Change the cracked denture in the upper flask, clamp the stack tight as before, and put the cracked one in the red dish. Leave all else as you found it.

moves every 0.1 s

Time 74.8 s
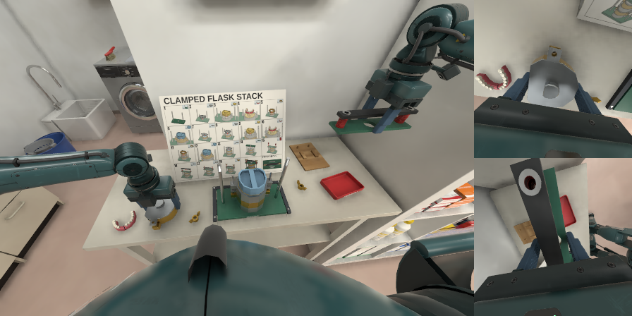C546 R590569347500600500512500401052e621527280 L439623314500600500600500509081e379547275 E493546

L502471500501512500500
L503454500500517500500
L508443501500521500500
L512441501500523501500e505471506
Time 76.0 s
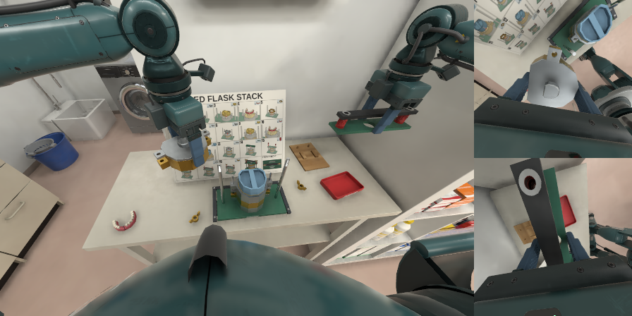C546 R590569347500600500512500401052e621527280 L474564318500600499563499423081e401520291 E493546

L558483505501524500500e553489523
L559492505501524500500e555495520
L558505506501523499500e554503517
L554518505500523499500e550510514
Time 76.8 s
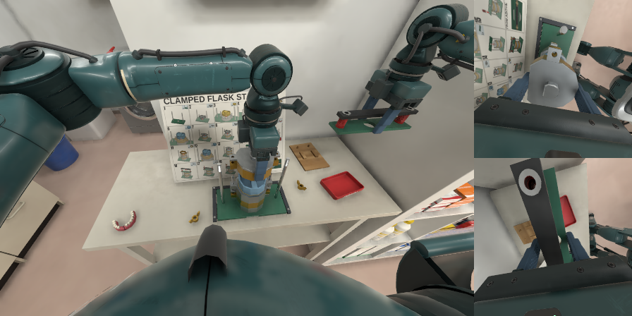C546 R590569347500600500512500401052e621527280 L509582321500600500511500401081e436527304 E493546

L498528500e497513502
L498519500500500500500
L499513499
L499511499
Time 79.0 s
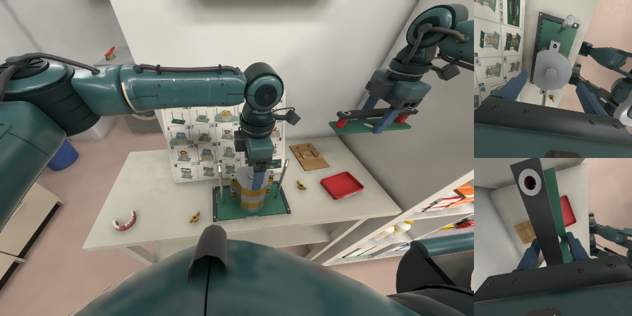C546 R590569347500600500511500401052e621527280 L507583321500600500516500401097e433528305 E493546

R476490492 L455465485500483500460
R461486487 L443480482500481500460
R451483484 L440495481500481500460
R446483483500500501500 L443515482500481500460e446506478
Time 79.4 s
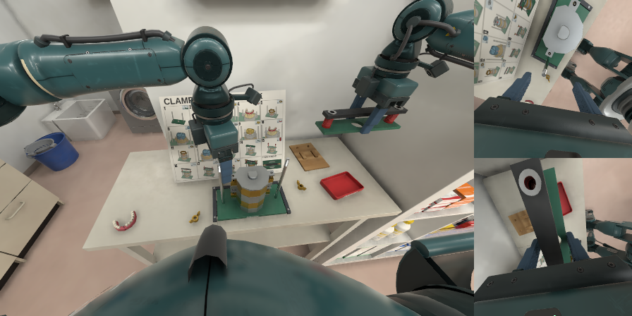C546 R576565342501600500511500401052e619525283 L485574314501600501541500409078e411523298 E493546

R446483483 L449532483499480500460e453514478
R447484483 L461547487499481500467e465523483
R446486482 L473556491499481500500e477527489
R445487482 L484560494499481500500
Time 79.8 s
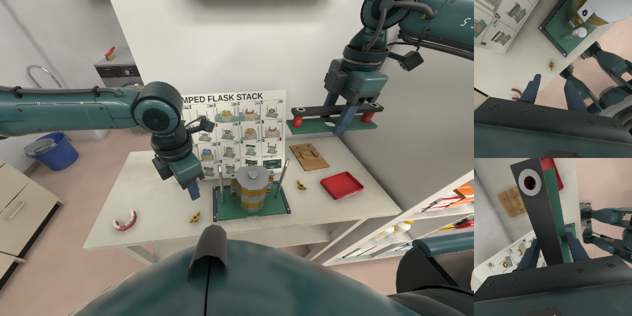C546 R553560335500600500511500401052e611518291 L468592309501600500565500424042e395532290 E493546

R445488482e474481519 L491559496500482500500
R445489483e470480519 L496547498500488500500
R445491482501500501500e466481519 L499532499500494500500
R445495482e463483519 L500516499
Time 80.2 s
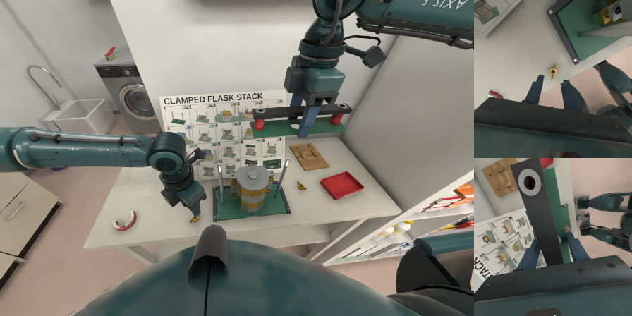C546 R529557327500600500511500401052e598510299 L465613308500600500578500438036e394543290 E493546

R447501483e462486518
R456512486e466494517
R467524489e474503515
R482532494e486509511
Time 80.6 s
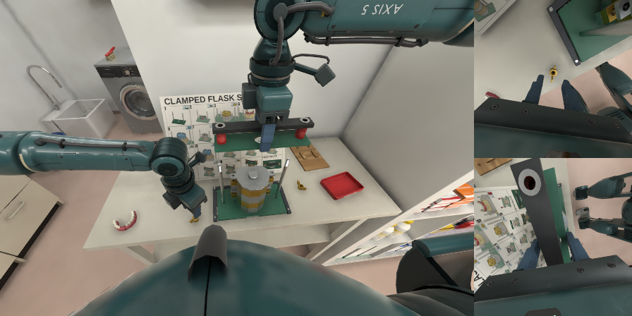C546 R511563321500600500511500401052e584508307 L466614307500600500578500438036e394543290 E493546

R494531498e495511507
R500523500e500509504
R501515500e501506503
R501510500e501504502
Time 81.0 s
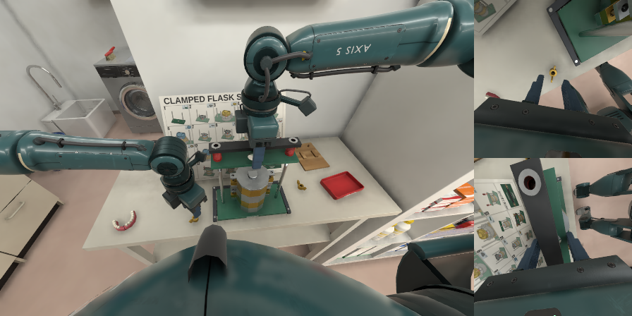C546 R509575320500600500511500401052e582512309 L465614307500600500578500438036e394543290 E493546

R501508500e500504502
R500504499e500502501
hold
hold
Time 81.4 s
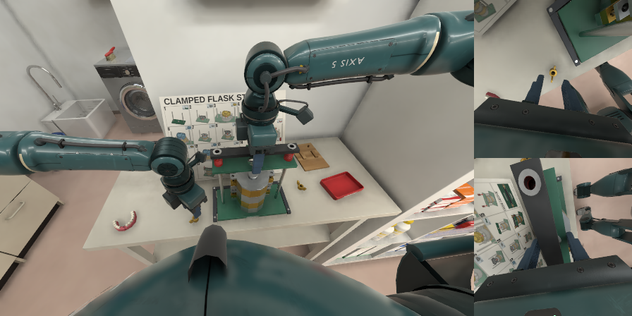C546 R509578320500600500511500401052e582514310 L465614307500600500578500438036e394543290 E493546

hold
R500503500
R500510500
R500516499
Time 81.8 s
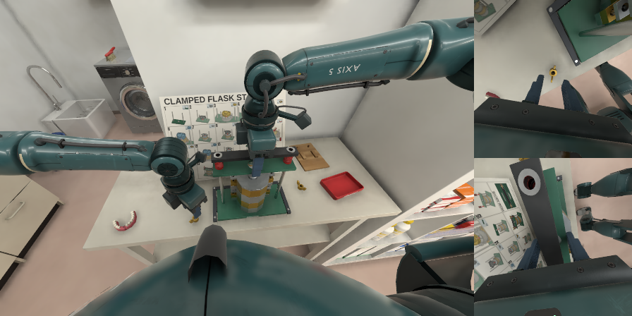C546 R509581320500600500511500401052e582515311 L465614307500600500578500438036e394543290 E493546

R500516499
R500515499
R500512500
R500510499e497505502
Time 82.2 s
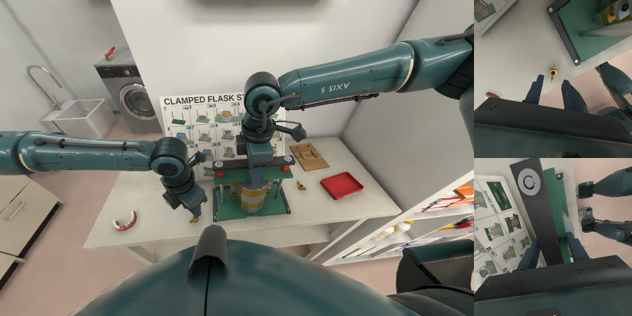C546 R509590321500600500511500401052e582519312 L465614307500600500578500438036e394543290 E493546

R500508499e498502501
R500503499500499500500e500500500
Re499499500
hold
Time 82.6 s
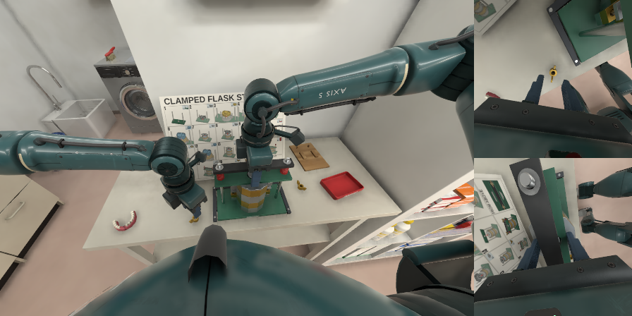C546 R509592320500600500511500401052e581520313 L465614307500600500578500438036e394543290 E493546

hold
hold
R500501500500500500523
hold
hold
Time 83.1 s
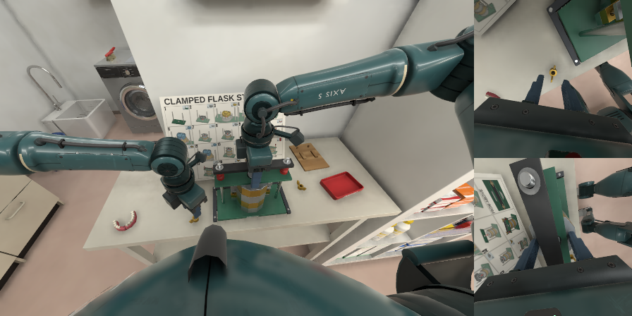C546 R509592321500600500511500401064e581520313 L465614307500600500578500438036e394543291 E493546

hold
R500500499
hold
R500494500
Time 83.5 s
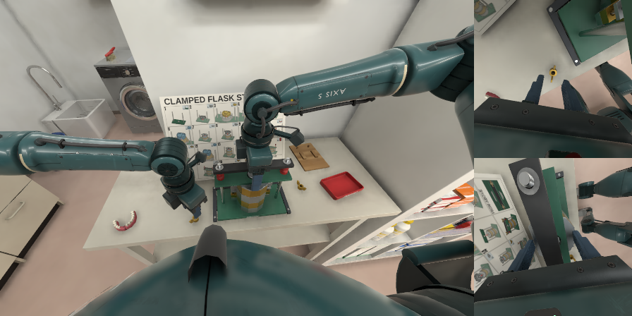C546 R509592320500600500511500401075e581520313 L465614307500600500578500438036e394543291 E493546

R500485500
R500470501
R501455501e504479490
R506452502500494500500e508480488
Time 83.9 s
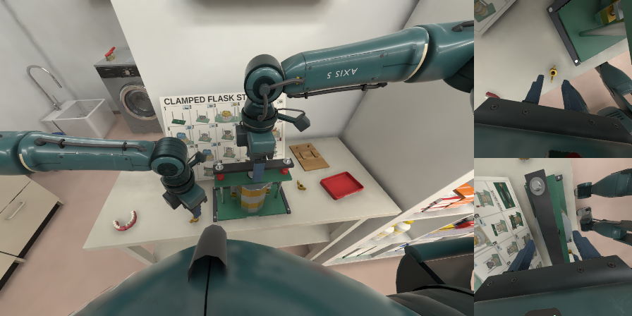C546 R509579321500600500512500401075e582514310 L465614307500600500578500438036e394543291 E493546

R515461505500484500500e516490488
R529477509500475500461e526502488
R544494514499469499500e536514486
R552510516500466499500e540521483
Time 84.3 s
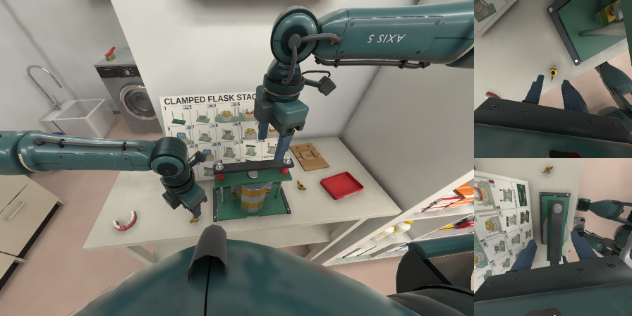C546 R521569324500600500544500410063e593514305 L465614307500600500578500438036e394543291 E493546

R553522517500464499500e539525481
R549530516500463499500e534526481
R545536514500463499500e528525482
R540543512500463499500
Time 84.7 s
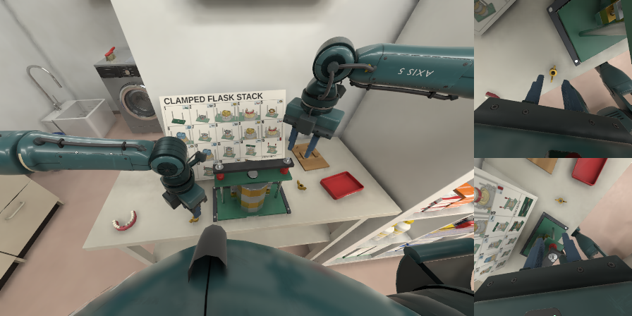C546 R540578330500600500580500440036e608525297 L465614307500600500578500438036e394543291 E493546

R535548510500463499500
R528553508500463499500
R518554506500464500500
R510548503500471500500
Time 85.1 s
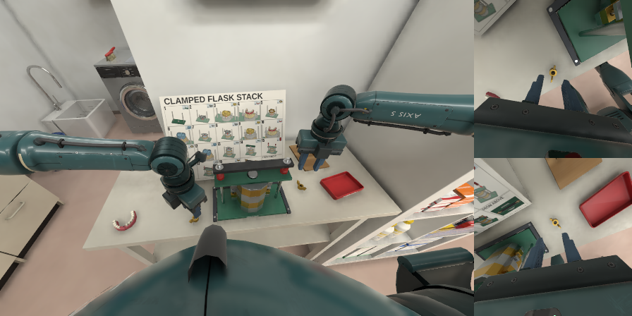C546 R554603335500600499600500497036e614536293 L465614307500600500578500438036e394543291 E493546

R504535501501484500500
R501521500501494500500
R500509500
hold
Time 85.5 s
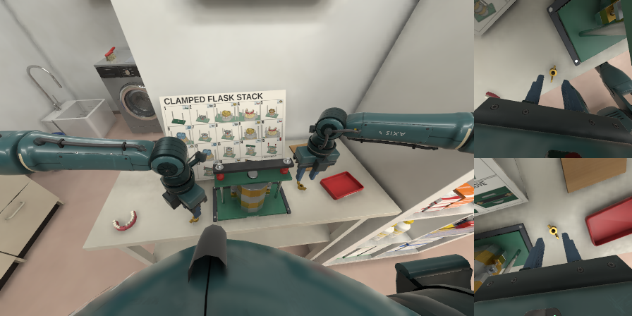C546 R555613335500600500599500512036e614539293 L465614307500600500578500438036e394543291 E493546

R500499500500500500500
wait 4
R500501500
hold
hold
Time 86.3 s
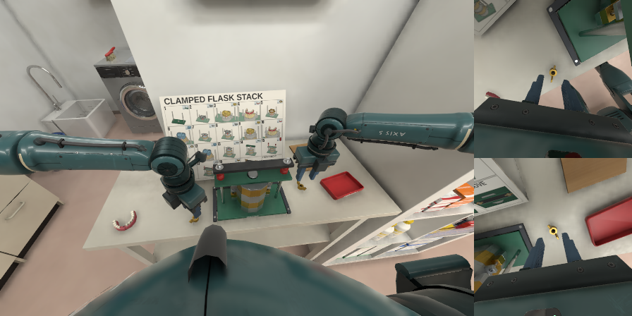C546 R555613335500600500599500512036e614540293 L465614307500600500578500438036e394543291 E493546

hold
R501507500500493500500e499499501 L500508500
R501516500500487500500e498502503 L500517500500501500500
R500524500500488499500e495506506 L500524499
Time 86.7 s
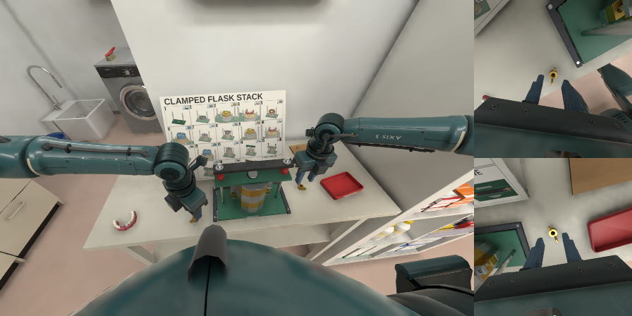C546 R555618335500600500597500523036e614540294 L465619307500600500578500437036e394545291 E493546

R500527499500492500500 L500527499
R501523499500496500500 L500522500
R501515500 L500514500
R500507500 L500507500
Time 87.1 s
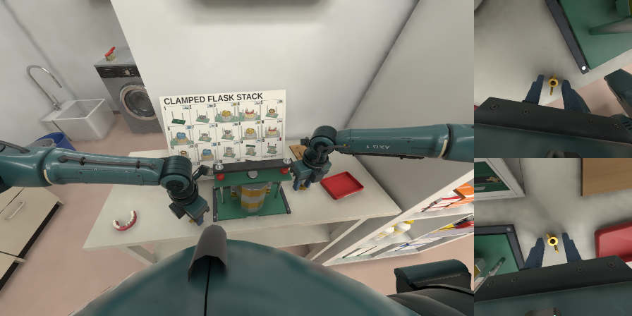C546 R555626335500600500596500528036e612543295 L465627307500600500578500437036e395550291 E493546

R500502500
hold
R500500500500500500479 L500500500500500500478
hold
hold
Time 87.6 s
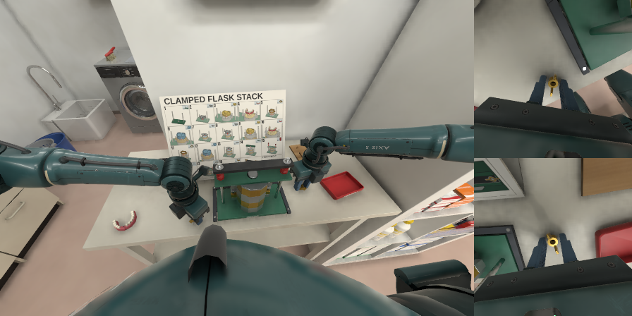C546 R556627335500600500596500528023e612543295 L465627307500600500578500437023e395550291 E493546

hold
hold
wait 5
R500496500 L500496500
R500492500 L500492500
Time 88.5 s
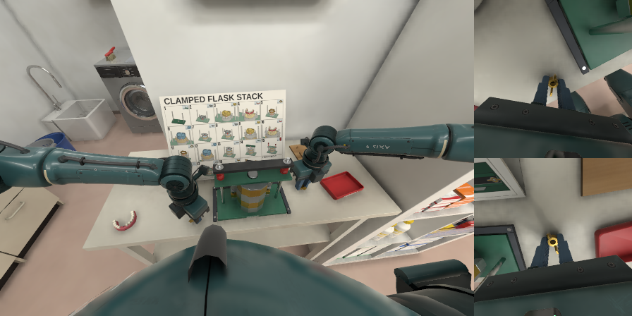C546 R555626335500600500596500528018e612543295 L465626307500600500578500437018e395550291 E493546

R500489500 L500490500500498500500
R499486500500501500500 L501487500500495500500
R496471499500503500500 L502473501500490500500
R494454497500504500500 L503456502500486500500e499475501
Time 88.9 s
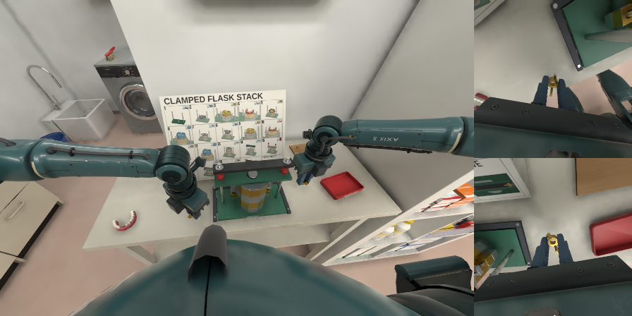C546 R554615335500600500597500525018e613541294 L466617308500600500584500446018e394547291 E493546

R490444495500504500500 L505444504500483500500
R486441493500504500500e499479499 L508440505500481501500
R482441492499504500500e496476502 L512440507500481501500
R480442491499504500500e492477505 L516441509500481500500
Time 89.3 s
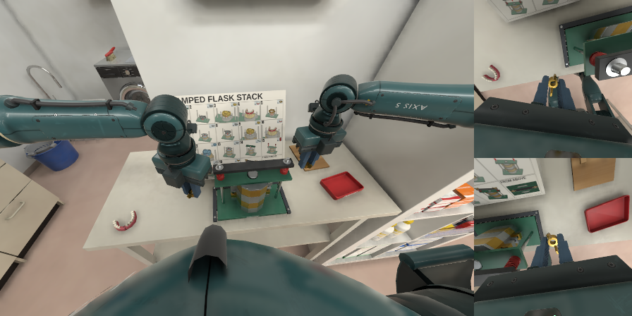C546 R548590332500600500598500520018e613532293 L470591310500600500596500471018e397533292 E493546

R477443489499504500500e488475507 L519442512500481500500
R474446488500504500500 L522444513500481500500
R472451487500504500500 L525449515500482500500
R472458487500504500500 L526457516500483500500
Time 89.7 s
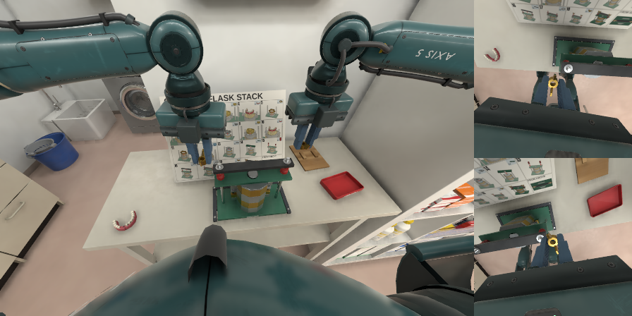C546 R539570327500600501599499515018e607521297 L479570315500600500600500496018e406521295 E493546

R476478489 L524477514500486500500
R482499491499502501500 L519498512501490500500
R490518495 L511519507501495500500
R496528499e500508503 L504530503500498500500e501511504
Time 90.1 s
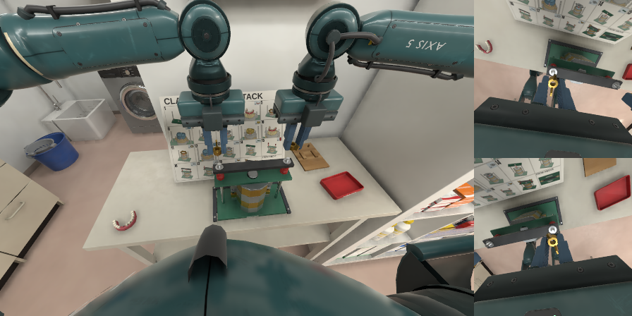C546 R531569323500600500599500511018e602518300 L487569320500600500599500511018e415518298 E493546

R500526500 L500527500
R501517500 L499517500
R500513499 L500512499
R500511500 L500511500
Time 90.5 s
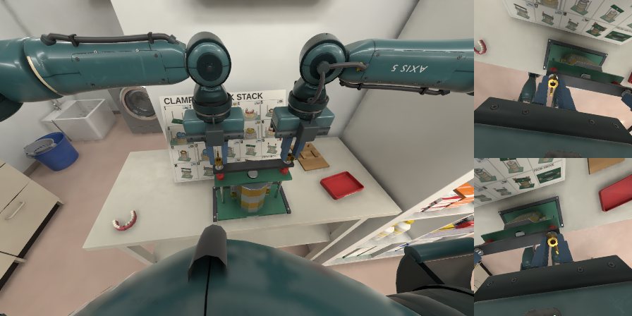C546 R531577323500600500599500511018e602521301 L487576320500600500599500512018e415522299 E493546

R500506500 L500507500
R500502500
hold
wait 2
R500501500500500500537 L499501500500500500536
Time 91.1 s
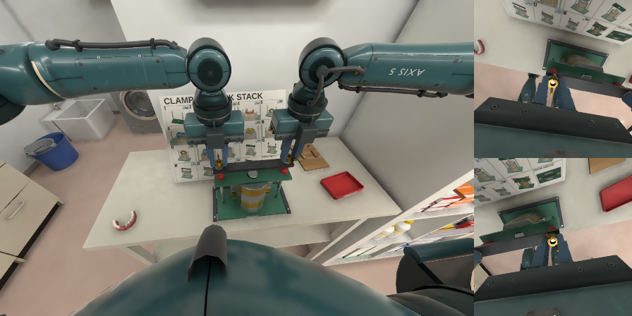C546 R531577323500600500599500511018e602522301 L487577320500600500599500512019e415523299 E493546

hold
R500501500 L500500500
hold
hold
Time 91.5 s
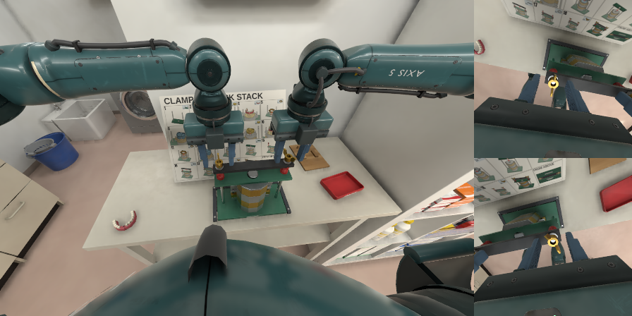C546 R531578323500600500599500511054e603522301 L487578320500600500599500512054e414523299 E493546

hold
R501499501 L499500499
R506496506 L494497494
R511494512 L489494489
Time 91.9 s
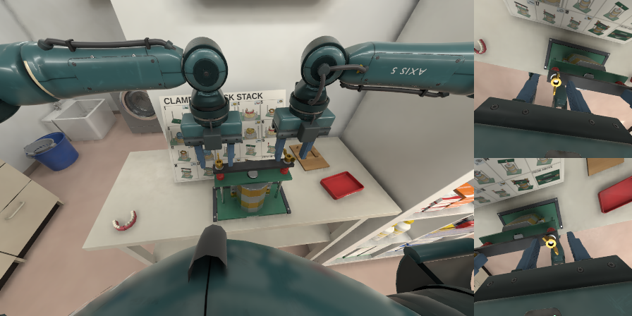C546 R532577324500600500599500511054e603522301 L486577319500600500599500512054e413523299 E493546

R514495516 L486495485
R515498517 L485499484
R518500510 L482500491
R521501500 L480500499
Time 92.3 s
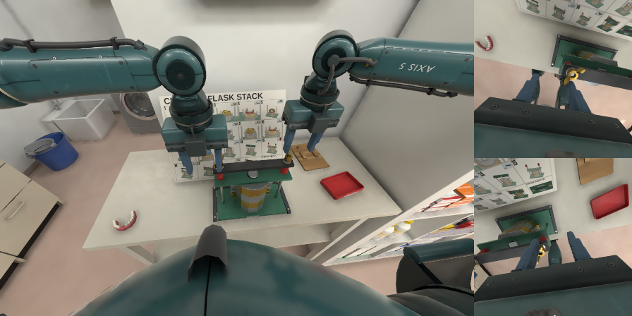C546 R539576330499600500599501511055e606524298 L478576314501600500599499512055e406522295 E493546

R520500490 L480500509
R514500482 L485501518
R505500478e509498489 L495501523
R497500477 L503500523
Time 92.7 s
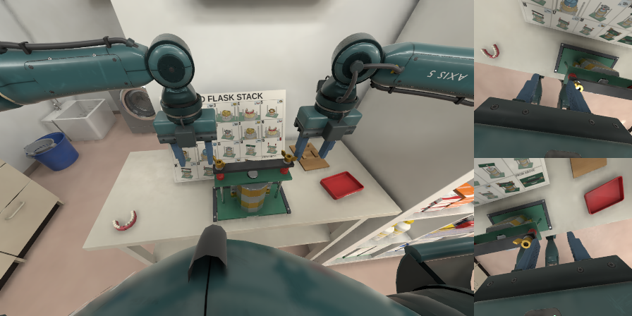C546 R544576324499600500599500511054e612525292 L474576320500600500599500511054e403524294 E493546

R488500481 L512500519
R481500489 L519500511e519497509
R478501499 L521500501e517495507
R479501508 L520500492e514496505
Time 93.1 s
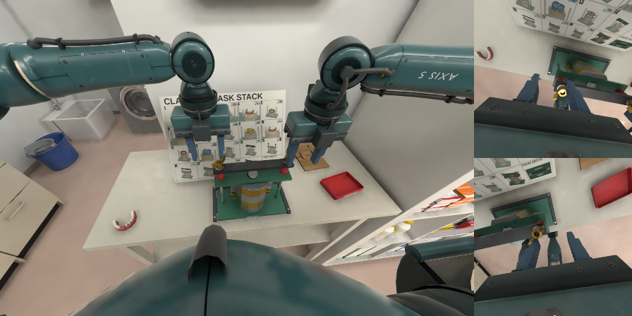C546 R537576319500600500599500511054e609523296 L481576324500600500599500512054e410523298 E493546

R486500517 L514501482e507497502
R494500523 L506501477
R504500524501500500500 L497501476
R512500520 L488500479
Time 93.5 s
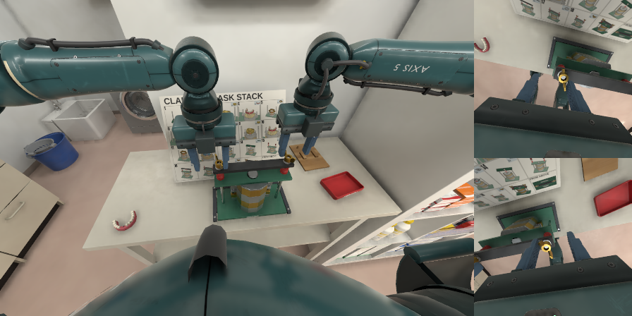C546 R535576327500600500599500512055e604523300 L483577316500600501599500512054e410522297 E493546

R518501510 L482500488
R521501501 L479500498
R520500491 L480500509
R515500483 L485500517
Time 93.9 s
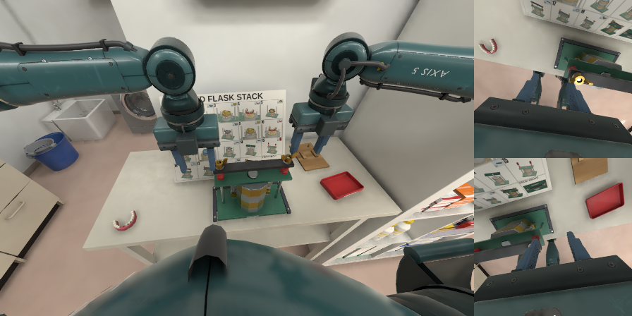C546 R543576327500600500599500511055e610525295 L475576316501600500599499511054e403523294 E493546

R506500478 L494500522
R497500477e505497494 L502500524
R488500481e497494502 L511500520
R482500488e490493509 L518500511
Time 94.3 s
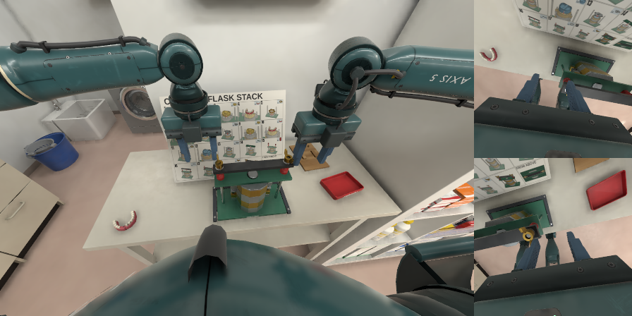C546 R541577319500600501599499511054e612524293 L477577324500600499599500511054e406524296 E493546

R479501498 L521501501
R479501507 L520501492
R485500517 L515501483
R493500523 L507500477
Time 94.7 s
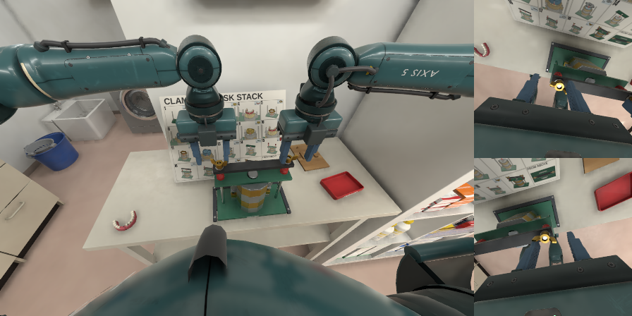C546 R534577323501600500599499512054e605522299 L483577320500600500599500512054e412524298 E493546

R503500524 L497500476e492495495
R511500521 L488500480
R518500511 L482500488
R520500503 L480500496
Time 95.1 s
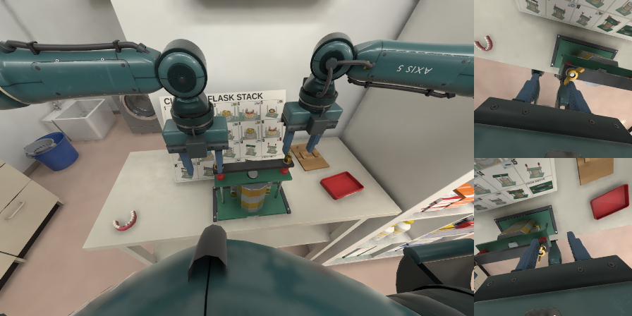C546 R539577330500600500599500512055e606524298 L479577313501600501599499512055e406522296 E493546

R515500500 L486500500
hold
hold
hold
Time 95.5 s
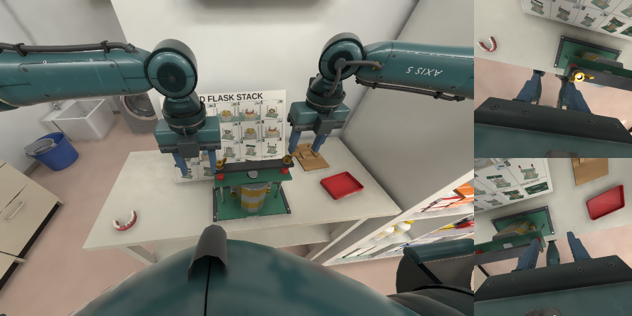C546 R542577330500600500599500511055e609525296 L476577313500600500599500512054e403523294 E493546

R505500491 L494501509
R510500483 L490501518
R506500478e511500488 L494500522
R498501477e505496493 L502500523
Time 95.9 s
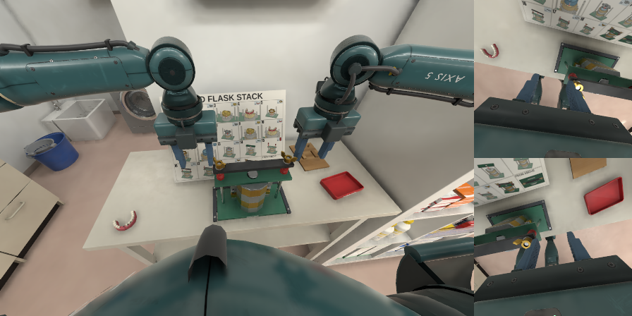C546 R544577323500600501599500511054e612525293 L474577320500600500599500511054e403524294 E493546

R489501481 L511500520
R482500488 L518500512
R479500498 L520500502
R479500507 L520500493
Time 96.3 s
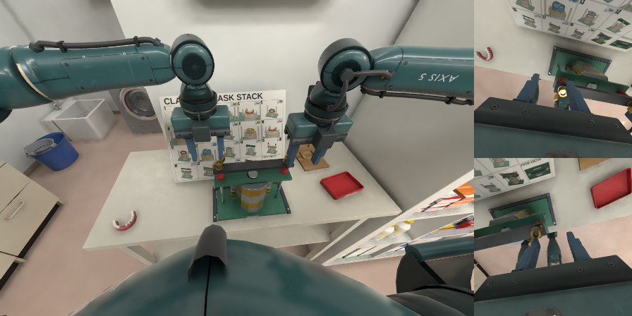C546 R537577319501600500599499511054e609523295 L481577324500600500599500512054e410524298 E493546

R484500516 L515500483
R492500522 L508500477e501494499
R502500524 L498501476
R511501521 L489501479
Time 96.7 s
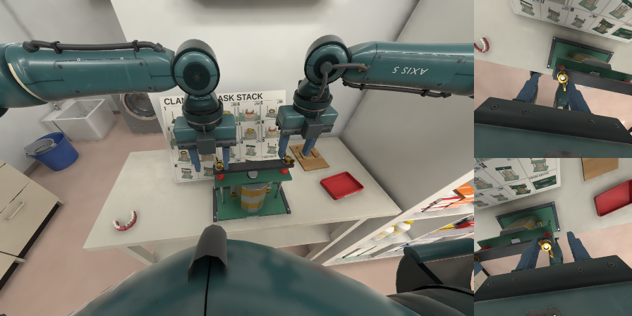C546 R535577328500600500599500512055e604523300 L483577316500600500599500512055e410523298 E493546

R518501512 L482500487
R521500503 L479500497
R520500493 L480500508
R516500484 L485500517
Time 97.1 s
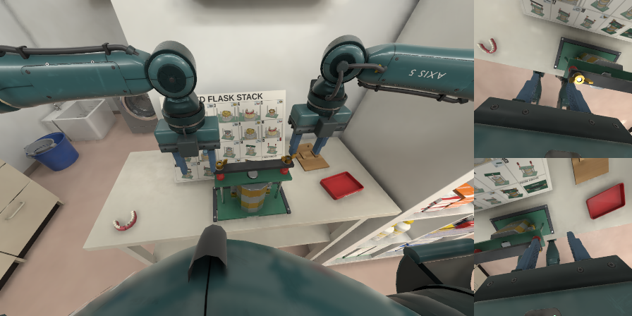C546 R542577328500600500599500511055e609525296 L476577315501600500599499512054e403524294 E493546

R508500478 L493500522
R499500476 L501500524
R489500481e497494501 L510500520
R482500488 L518500513
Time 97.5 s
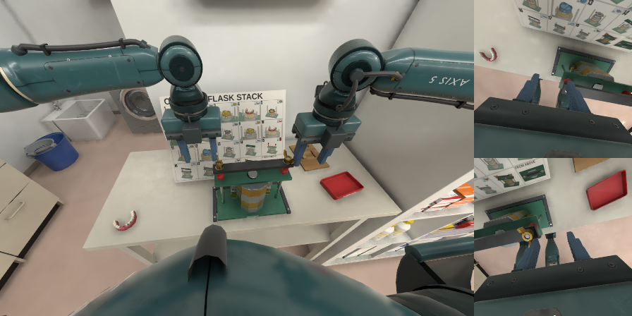C546 R542577320500600501599500511054e612525293 L475577324500600500599500512054e406525296 E493546

R478500497 L521500502
R479501506 L520500493
R484501516 L515501484e507495502
R491500522 L508501478e501494499
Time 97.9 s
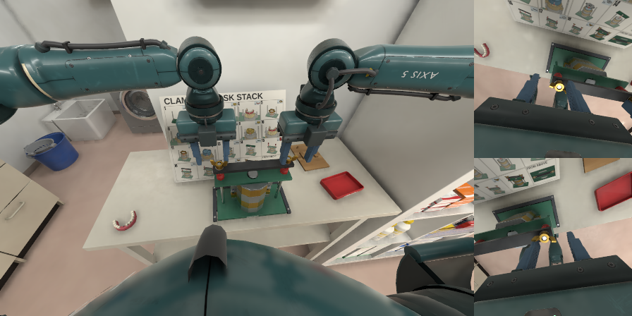C546 R534578323501600500599499512054e606522299 L483578321500600500599500512054e412524298 E493546

R501500524 L499501475
R509500521 L491500478
R509500513 L492500487
R503501503 L498500497
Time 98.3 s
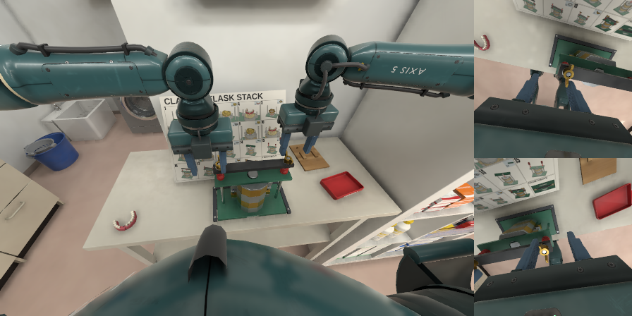C546 R536577329500600500599500512055e605523300 L482578314501600501599499512055e408523297 E493546

R491503489 L509503511
R482505478 L518505522
R485504483 L515504517
R494501493 L506501506
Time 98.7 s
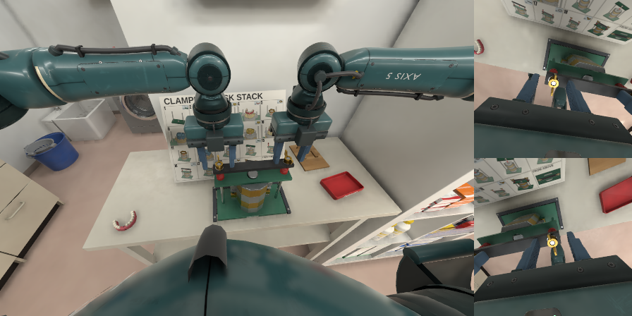C546 R531579323500600500599500511054e602523301 L487579320500600500599500512054e414524299 E493546

hold
R500500500500500500460 L500500500501500500460
R501500501500500500460 L500500500500500500460
R500500500500500500460 L500500500500500500460
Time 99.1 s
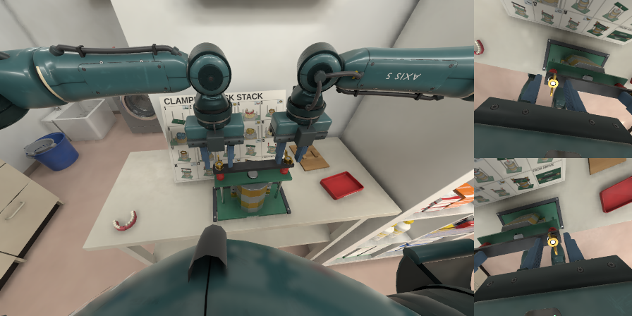C546 R531579323500600500599500511037e602523301 L487579320500600500599500512039e415524300 E493546

R500500500500500500467 L500500500500500500464
hold
hold
hold
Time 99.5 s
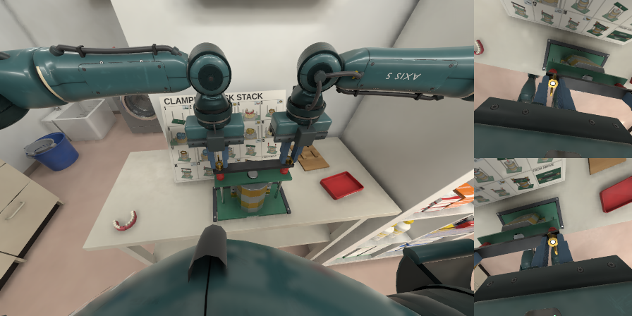C546 R531579323500600500599500511018e602523301 L487579320500600500599500512018e415524300 E493546

hold
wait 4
R500500500500522501500e500495498 L500500500500523500500
R500500500500545501500 L500500500500546500500
R500500500500554500500 L500500500500554500500e499506501
